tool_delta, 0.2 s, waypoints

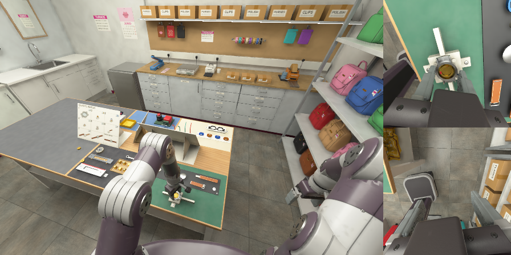R 458 621 262, 0 100 0, 100 0 -7, 94. L -93 827 392, 0 100 -1, 65 1 76, 46. Base. Camera 874, 0 64 77, 100 0 0

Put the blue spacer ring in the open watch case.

R500500500 L515510486500500500500 B500500500
